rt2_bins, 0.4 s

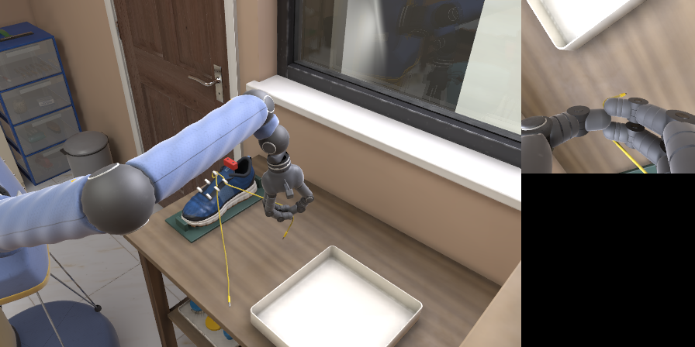R 842 -417 118, 18 -2 -98, -95 27 -18, 0, tips 0 -8 157, 15 5 159, -15 5 159. Base. Camera 374 -1256 961, 33 74 -59, 91 -42 -2

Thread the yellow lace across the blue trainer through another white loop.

0 153 105 131 140 117 76 255 128 128 128 128 128 128 128 128 128 128 128 128
